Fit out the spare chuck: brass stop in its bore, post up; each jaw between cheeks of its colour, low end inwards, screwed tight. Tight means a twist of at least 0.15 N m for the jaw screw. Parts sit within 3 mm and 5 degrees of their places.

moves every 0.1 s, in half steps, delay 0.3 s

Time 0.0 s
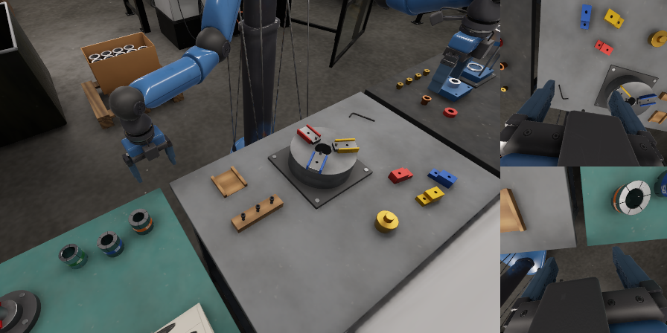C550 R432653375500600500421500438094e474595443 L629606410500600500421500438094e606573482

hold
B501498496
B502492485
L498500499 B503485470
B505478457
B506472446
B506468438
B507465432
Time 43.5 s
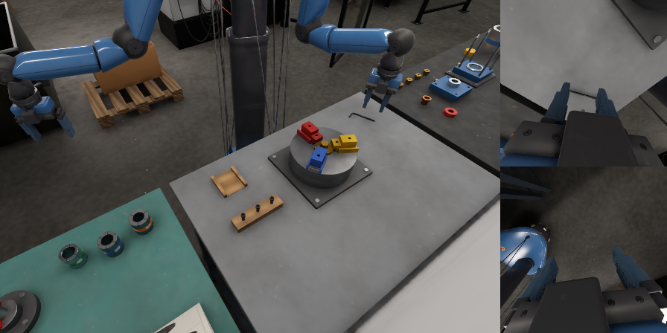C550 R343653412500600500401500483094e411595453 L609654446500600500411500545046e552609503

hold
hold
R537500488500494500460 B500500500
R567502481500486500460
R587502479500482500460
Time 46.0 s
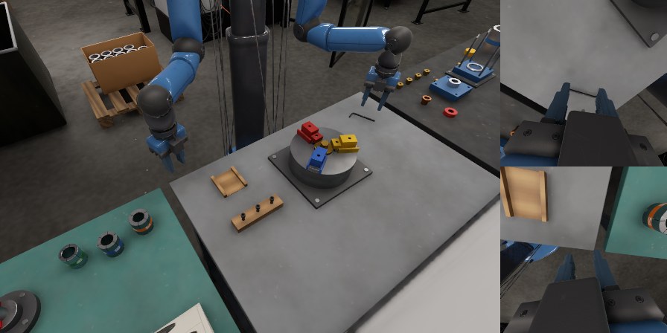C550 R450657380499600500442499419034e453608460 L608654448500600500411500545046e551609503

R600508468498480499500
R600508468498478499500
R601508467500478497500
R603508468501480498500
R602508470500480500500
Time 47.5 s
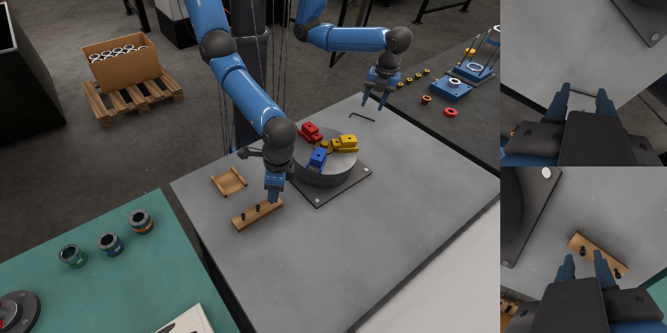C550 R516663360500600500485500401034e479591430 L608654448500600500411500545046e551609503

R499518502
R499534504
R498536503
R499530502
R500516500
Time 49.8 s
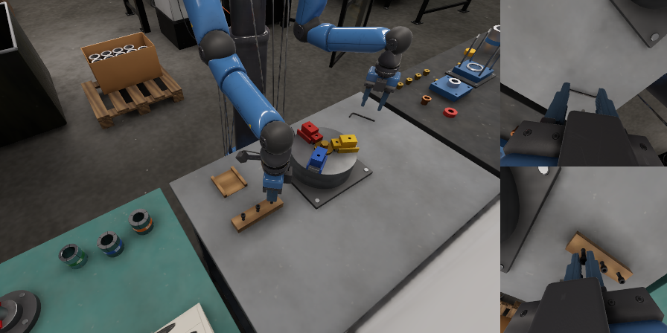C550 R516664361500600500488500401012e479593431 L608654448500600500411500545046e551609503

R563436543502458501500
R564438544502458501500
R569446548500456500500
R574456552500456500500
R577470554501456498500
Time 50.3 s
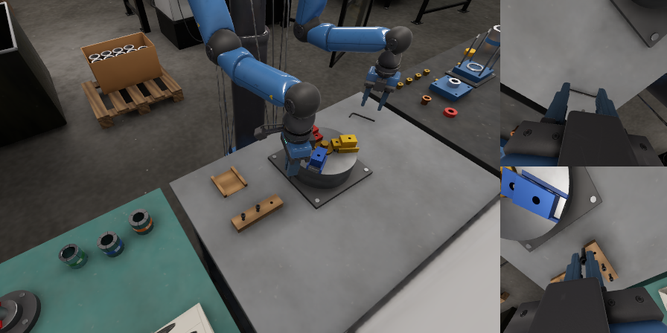C550 R532645372500600500527500404012e485593436 L608654448500600500411500545046e551609503

R581482555501456498500
R583492556500458500500
R583496556500458500500
R580500557500458500500
R580500554501460498500
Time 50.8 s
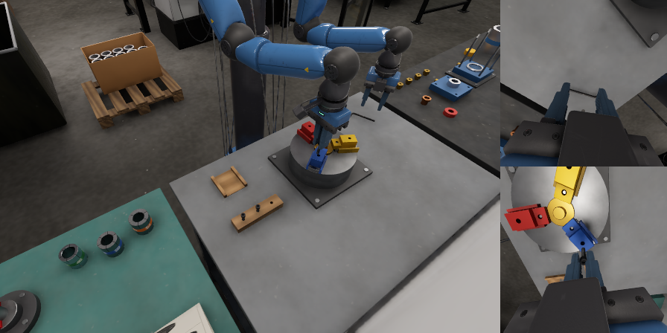C550 R551636385500600500561500421012e493590439 L608654448500600500411500545046e551609503

R569506548501466498500
R552508537500474500500
R528506519500486500500
hold
hold
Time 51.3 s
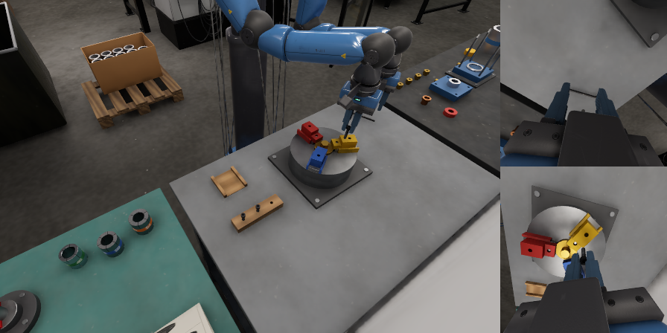C550 R573637400500600500586500449012e506584443 L608654448500600500411500545046e551609503

R497500500
hold
R500504500
R501508498
R501510498
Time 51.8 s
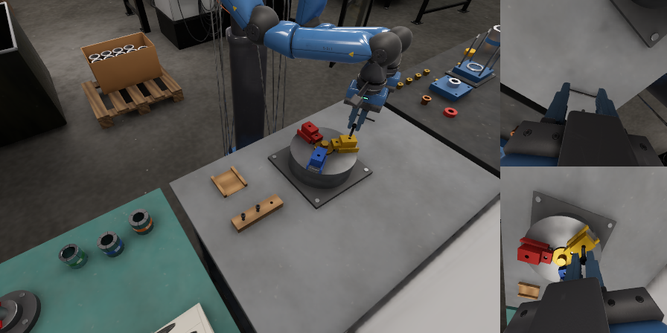C550 R576637402500600500589500455012e508582444 L608654448500600500411500545046e551609503

R500510500
R497510500
R497510500
R500510500
R500510500
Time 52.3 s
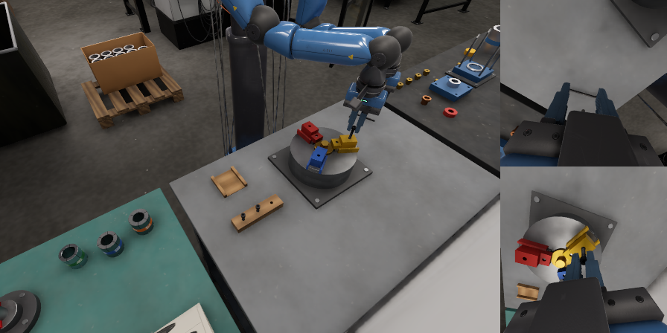C550 R577640402500600500589500455012e509582444 L608654448500600500411500545046e551609503

R500510500
R500510500
R500510500
R499510502
R499510502
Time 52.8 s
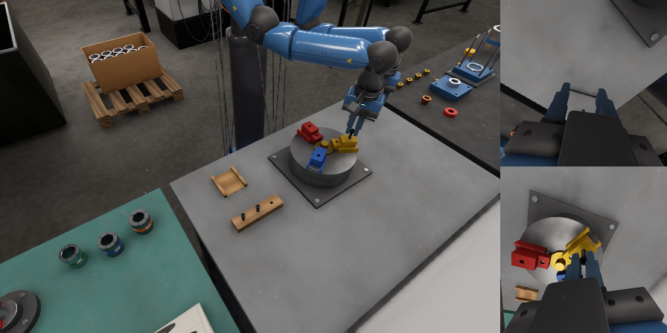C550 R576643402500600500589500455012e508582444 L608654448500600500411500545046e551609503

R500510500
R500510500
R500510500
R500510500
R500510500
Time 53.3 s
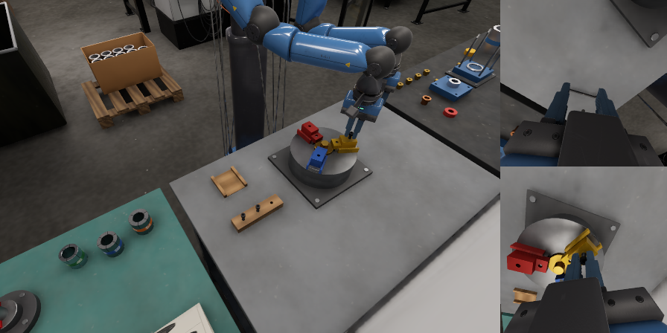C550 R576646402500600500589500455012e508582444 L608654448500600500411500545046e551609503

hold
hold
hold
R498504499500546500500
R498504499500592500500
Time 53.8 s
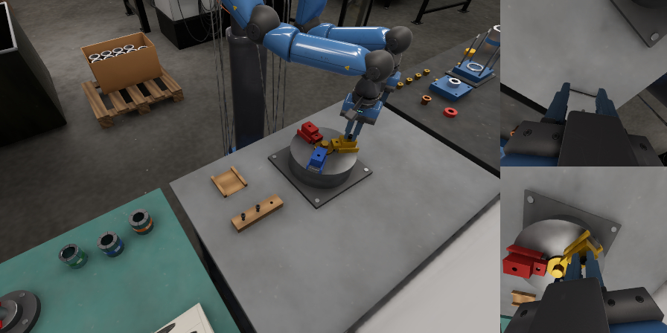C550 R577648402500600500589500455012e509582443 L608654448500600500411500545046e551609503

R498504499500606500500
R498504499500608500500
R498504499500610500500
R498504499500610500500
R498504499500610500500
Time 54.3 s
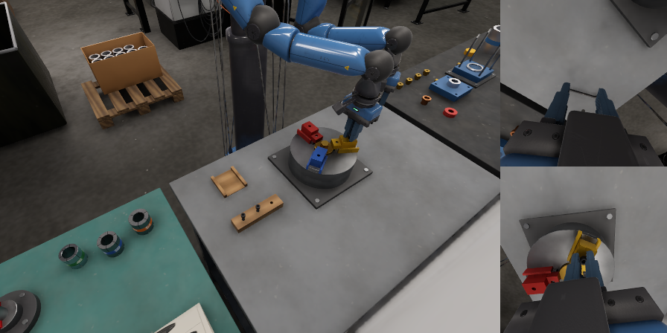C550 R577648402500600500553500415012e509582443 L608654448500600500411500545046e551609503

R498504499500610500500
R498504499500610500500
R498502499500608500500
R498502499500608500500
R498502499500608500500
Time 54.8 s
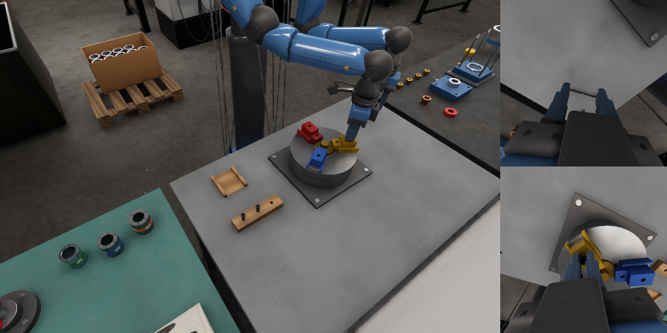C550 R577648402501600500453500412012e508582444 L608654448500600500411500545046e551609503

R498502499500610500500
R498502499500610500500
R498502499500608500500
R498502499500608500500
R498502499500608500500
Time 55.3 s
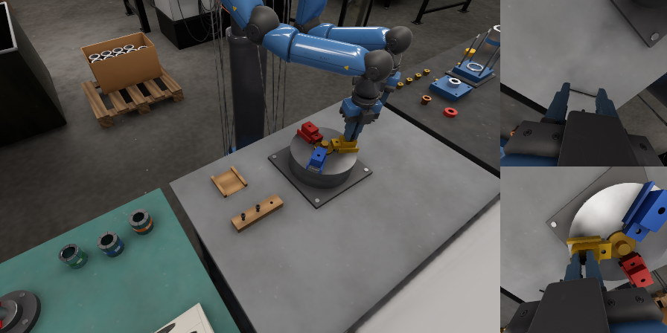C550 R577648402500600500400500496012e508582444 L608654448500600500411500545046e551609503

R498502499500608500500
R498502499500608500500
R498502499500608500500
R498502499500608500500
R498502499500600500510
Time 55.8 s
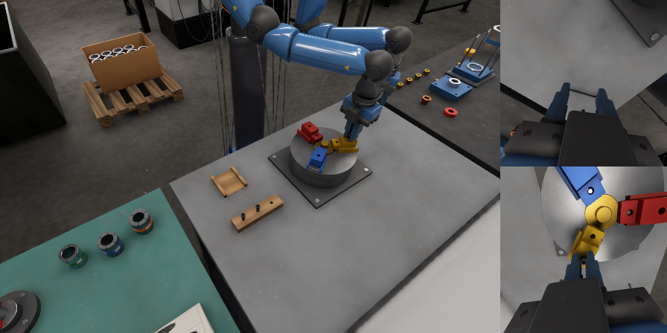C550 R577648402500600500446500584012e509582444 L608654448500600500411500545046e551609503

R498502499500562500508
hold
hold
R498500499500500500500
hold
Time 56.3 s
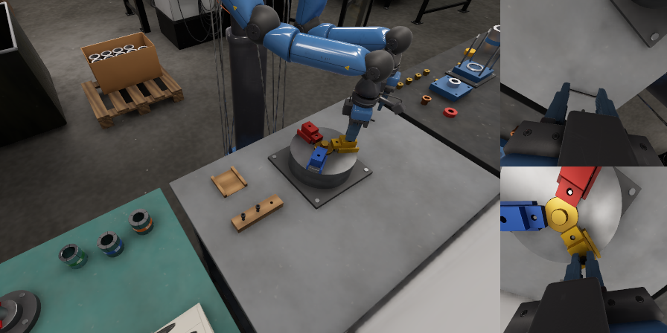C550 R577648402500600500531500595012e509582444 L608654448500600500411500545046e551609503

R499500502500492500500
R500500503500454500500
R502498501500412500500
R500498500500394500500
R500500500500392500500
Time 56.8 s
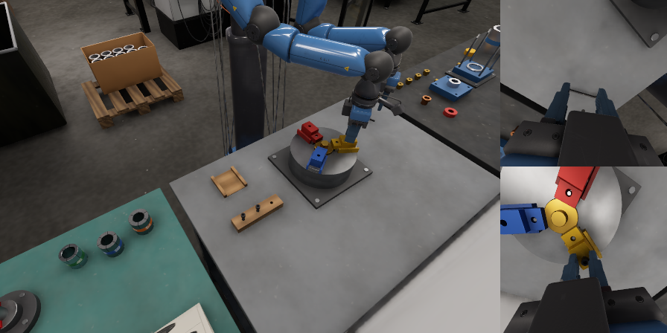C550 R576649402500600500530500595020e508582444 L608654448500600500411500545046e551609503

R500500500500392500500
R500500500500392500500
R499500502500392500500
R499498502500392500500
R500498500500392500500
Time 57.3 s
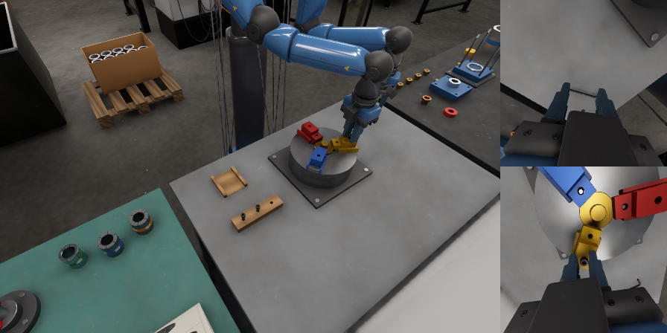C550 R577648402500600500440500580020e509582444 L608654448500600500411500545046e551609503

R500500500500392500500
R500500500500392500500
R500500500500392500500
R500498500500392500500
R500498500500394500500
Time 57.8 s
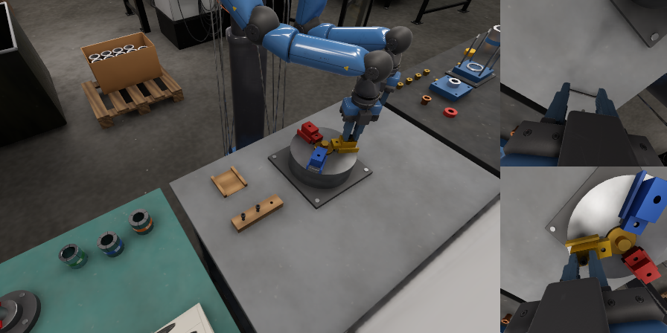C550 R576648402500600500401500489020e508582444 L608654448500600500411500545046e551609503

R500500500500394500500
R499500502499392502500
R497498500499392502500
R500500500500392500500
R500500500500392500500
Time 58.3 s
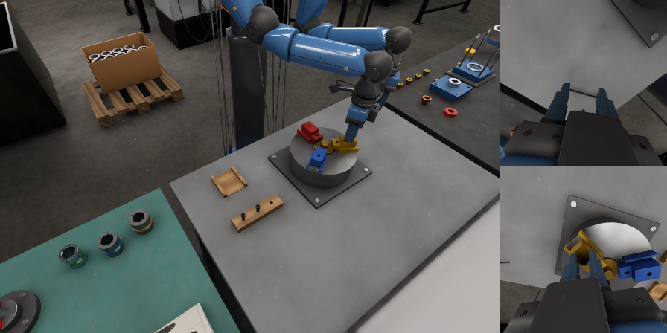C550 R577648402501600500469500405020e508582444 L608654448500600500411500545046e551609503

R500498500500400500500
R500500500500438500500
R500500500500478500500
hold
R500498500500500500480
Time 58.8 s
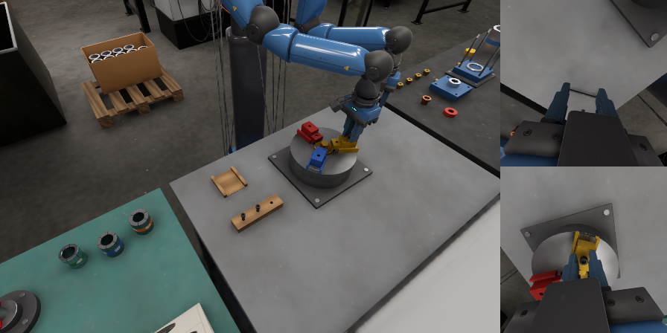C550 R576648402500600500556500417020e508582444 L608654448500600500411500545046e551609503

hold
hold
R499500502
hold
hold
R500500500500508500500
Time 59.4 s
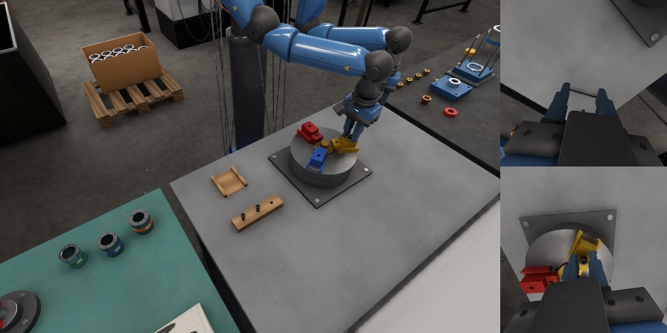C550 R576648402500600500564500423016e508582443 L608654448500600500411500545046e551609503

R500500500500548500500
R500500500500588500500
R500500500500604500500
R500500500500608500500
R500500500500608500500
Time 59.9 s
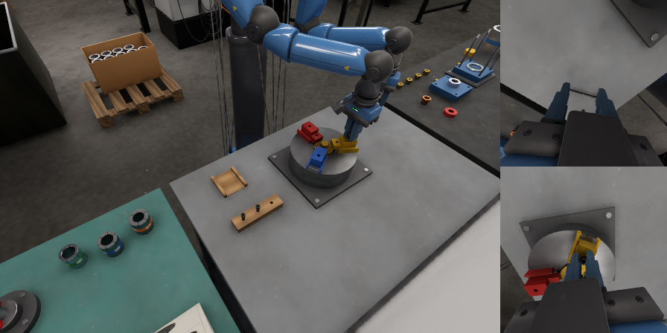C550 R576648402500600500551500414012e508582444 L608654448500600500411500545046e551609503

R500500500500608500500
R500500500500608500500
R498500499500608500500
R498500499500608500500
R498500499500608500500
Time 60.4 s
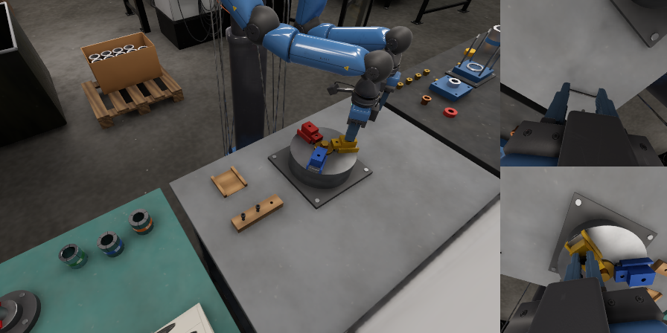C550 R576648402500600500453500412012e508582444 L608654448500600500411500545046e551609503

R498500499500608500500
R498500499500608500500
R498500499500608500500
R498500499500608500500
R498500499500608500500
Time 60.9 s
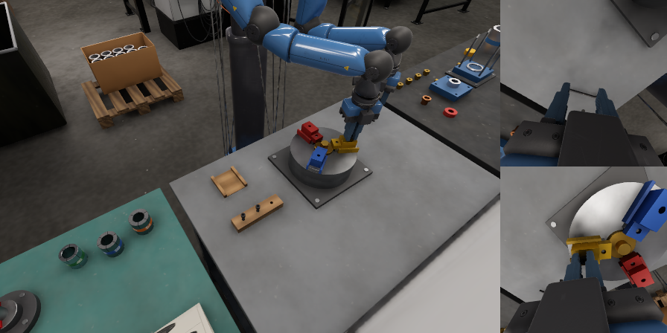C550 R577648402500600500400500496012e508582444 L608654448500600500411500545046e551609503

R498500499500608500500
R498500499500608500500
R498500499500608500500
R497498500500608500500
R497498500500600500510
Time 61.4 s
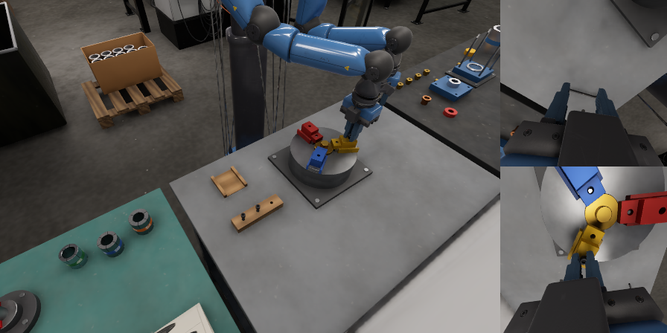C550 R577648402500600500446500584012e509582444 L608654448500600500411500545046e551609503

R497498500500562500508
hold
hold
R497498500500500500500
hold
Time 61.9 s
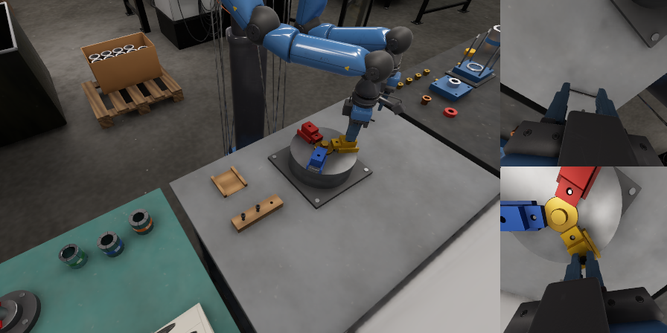C550 R577648402500600500531500595012e508582444 L608654448500600500411500545046e551609503

hold
hold
R500500500500452500500
R500500500500406500500
R500500500500394500500
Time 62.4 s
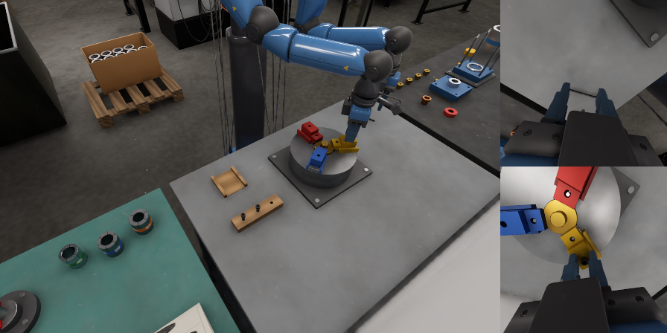C550 R576648402500600500533500595020e508582444 L608654448500600500411500545046e551609503

R500498500500392500500
R500500500500392500500
R500500500500392500500
R500500500500392500500
R499500502500392500500
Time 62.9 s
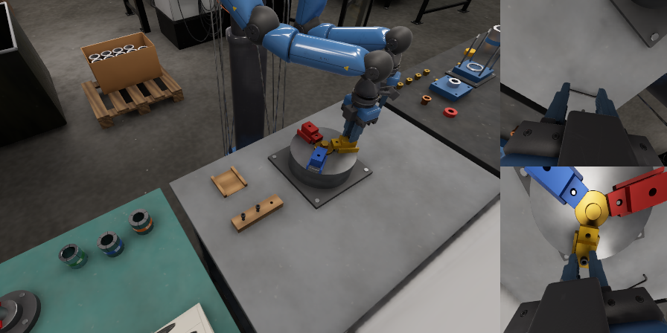C550 R576648402500600500448500586020e508582444 L608654448500600500411500545046e551609503

R499500502500392500500
R500498500500392500500
R500498500500392500500
R500500500500392500500
R500500500500392500500
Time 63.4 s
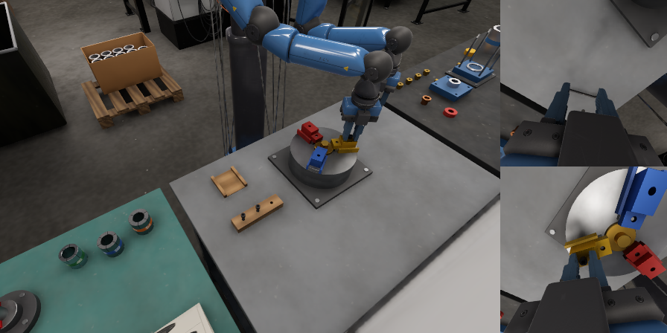C550 R576648402500600500401500489020e508582444 L608654448500600500411500545046e551609503

R500500500500390500500
R499500502500390500500
R500498500500392500500
R500498500498392499500
R500500500498392499500
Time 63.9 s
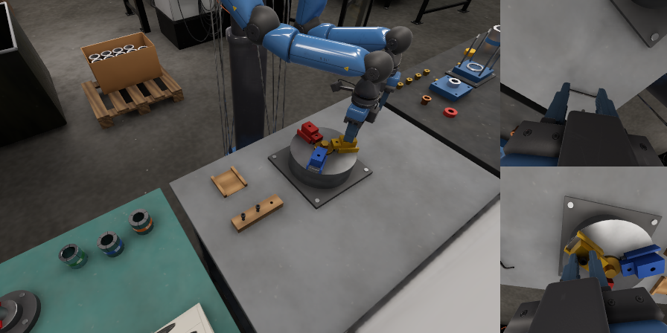C550 R576648402500600500451501413020e508582443 L608654448500600500411500545046e551609503

R499500502499392502500
R500498500499392502500
R500500500500392500500
R500500500500392500500
R500500500500392500500
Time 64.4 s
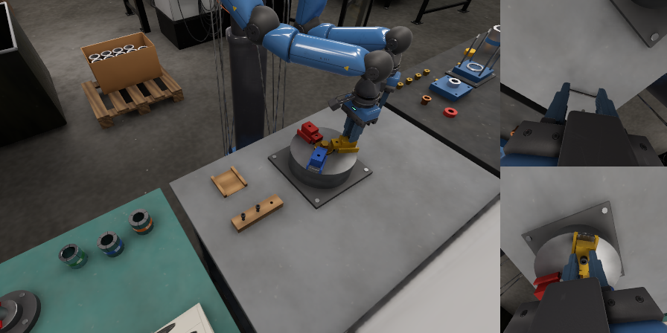C550 R576648402500600500559500419020e508582444 L608654448500600500411500545046e551609503

R500500500500392500500
R500500500500392500500
R500498500500392500500
R500498500500392500500
R500500500500398500500
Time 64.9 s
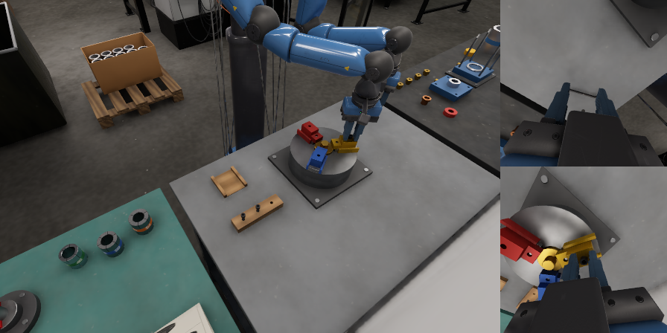C550 R577648402500600500600500500020e509582444 L608654448500600500411500545046e551609503

R499500502500438500500
R499498502500480500500
hold
R500500500500500500480
hold
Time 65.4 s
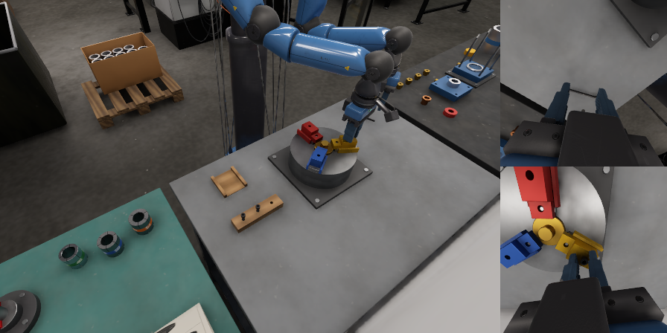C550 R576648402500600500570500571020e509582444 L608654448500600500411500545046e551609503

hold
hold
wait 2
R500500500500508500500
R500500500500546500500
R500500500500588500500
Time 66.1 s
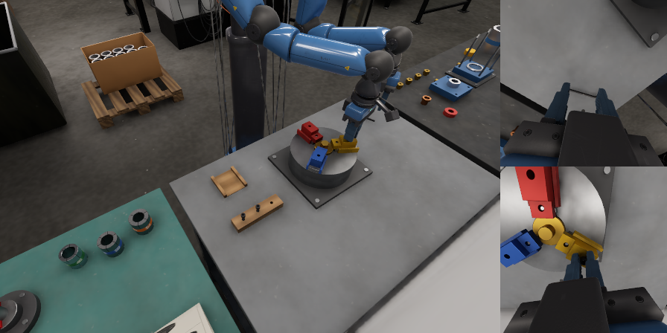C550 R577648402500600500570500572012e509582444 L608654448500600500411500545046e551609503

R500500500500604500500
R498500499500608500500
R498500499500608500500
R498500499500608500500
R500500500500608500500
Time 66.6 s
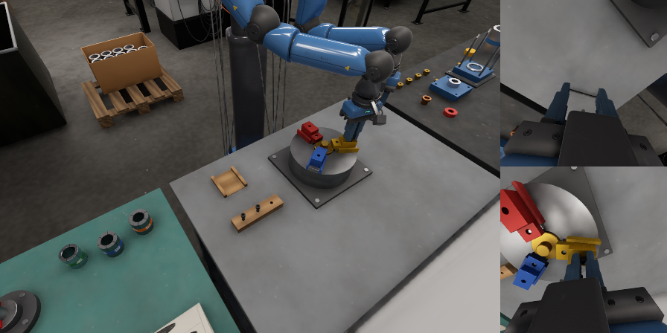C550 R577648402500600500597500524012e509582443 L608654448500600500411500545046e551609503

R500498500500608500500
R498498499500608500500
R498498499500608500500
R498498499500608500500
R498498499500608500500
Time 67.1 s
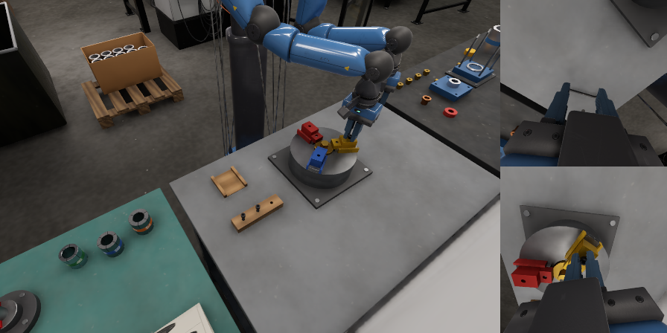C550 R577648402500600500570500428012e509582443 L608654448500600500411500545046e551609503

R498498499500608500500
R498498499500608500500
R498498499500610500500
R500498500500608500500
R500498500500608500500
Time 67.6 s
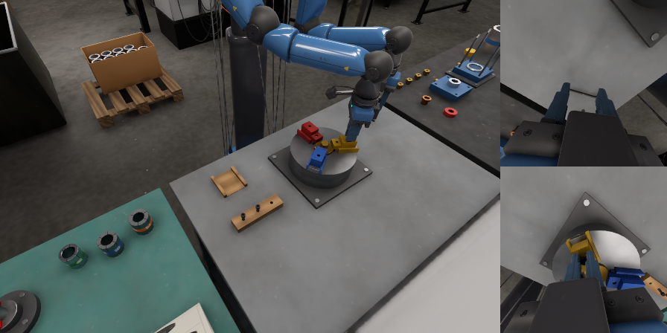C550 R577648402501600500464500407012e508582444 L608654448500600500411500545046e551609503

R498498499500608500500
R498498499500608500500
R498498499500610500500
R500498500500610500500
R500498500500608500500
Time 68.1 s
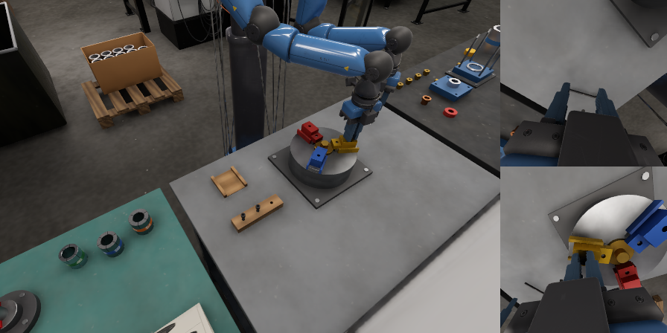C550 R577648402500600500403500474012e508582444 L608654448500600500411500545046e551609503

R500498500500608500500
R500498500500608500500
R500498500500608500500
R500498500500608500500
R498498499500608500500
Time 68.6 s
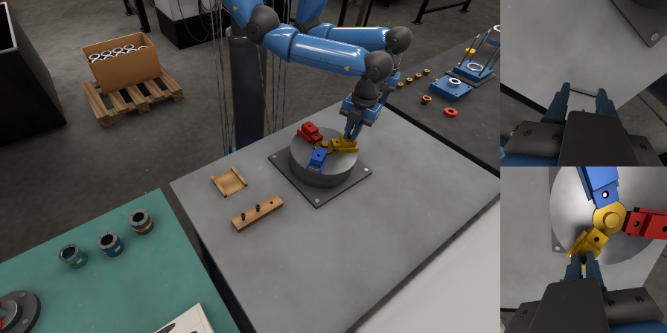C550 R577649402500600500437500578012e509582444 L608654448500600500411500545046e551609503

R498498499500600500510
R500498500500562500508
R500498500500522500500
hold
hold
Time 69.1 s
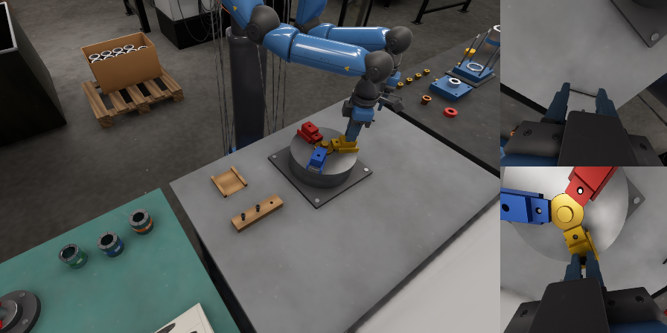C550 R577649402500600500523500597012e509582444 L608654448500600500411500545046e551609503

hold
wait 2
R500498500500454500500
R498498499500408500500
R500500500500392500500
R499500502500392500500
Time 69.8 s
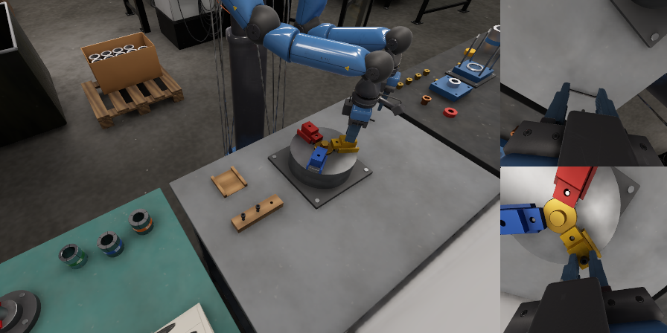C550 R577648402500600500532500595020e509582444 L608654448500600500411500545046e551609503

R499498502500392500500
R500500500500392500500
R500500500500392500500
R500500500500392500500
R500500500500392500500
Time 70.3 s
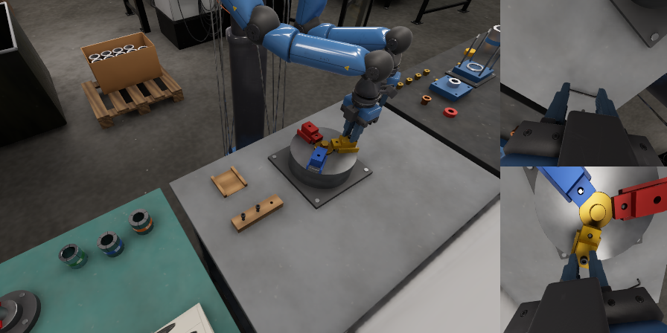C550 R576648402500600500440500580020e508582444 L608654448500600500411500545046e551609503

R500500500500390500500
R500498500500392500500
R499498502500392500500
R499500502500392500500
R498500499500392500500
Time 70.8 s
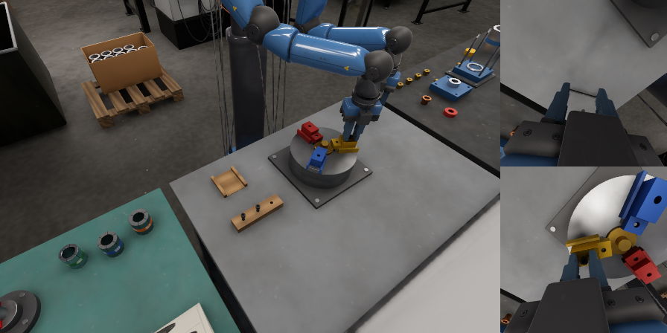C550 R577648402500600500401500488020e508582444 L608654448500600500411500545046e551609503

R498498499500392500500
R500500500499392502500
R502500501499392502500
R502498501500392500500
R499500502500390500500
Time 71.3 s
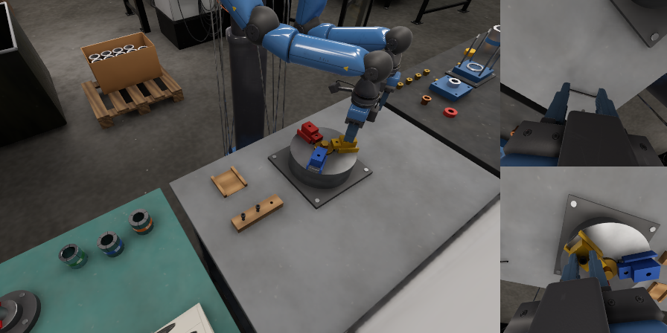C550 R576648402501600500460500408020e508582444 L608654448500600500411500545046e551609503

R497500500500390500500
R500500500500392500500
R500500500500392500500
R500498500500392500500
R500498500500392500500
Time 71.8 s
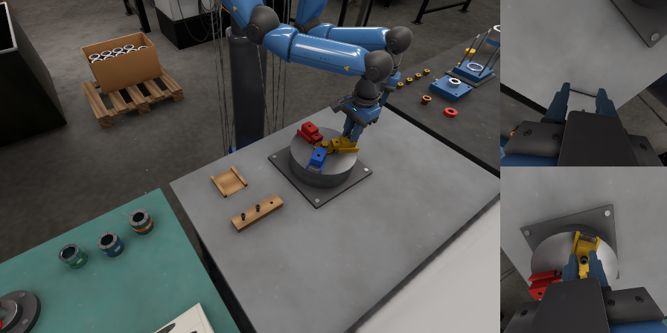C550 R576648402500600500560500420020e508582444 L608654448500600500411500545046e551609503

R500500500500392500500
R500500500500392500500
R500500500498392499500
R500500500498400499500
R499500502500438500500
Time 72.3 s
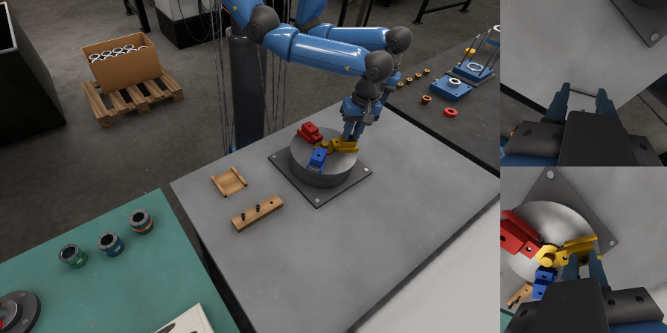C550 R576648402500600500599500511020e509582443 L608654448500600500411500545046e551609503

hold
hold
R500498500500500500480
hold
hold
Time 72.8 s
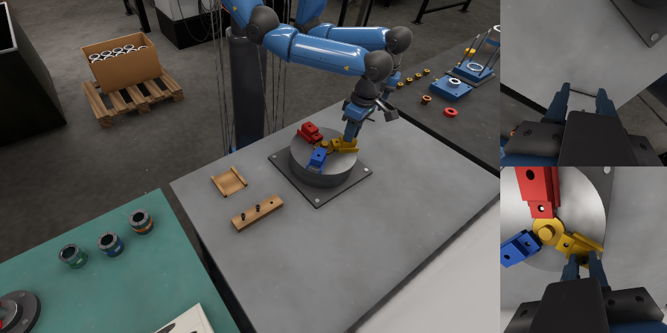C550 R576648402500600500570500572020e508582444 L608654448500600500411500545046e551609503

hold
hold
hold
R498500499500508500500
R498500499500546500500
R498500499500588500500
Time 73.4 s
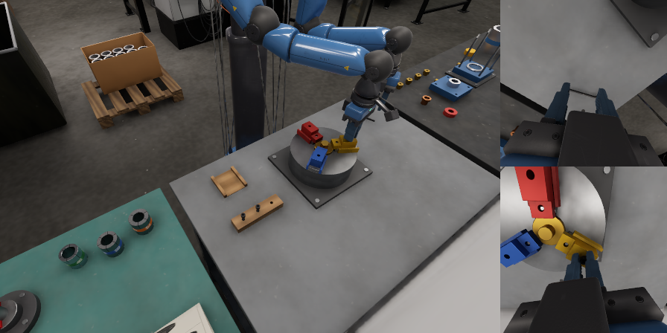C550 R577648402500600500570500572012e508582444 L608654448500600500411500545046e551609503

R498500499500604500500
R498500499500606500500
R498500499500608500500
R498500499500608500500
R498500499500610500500
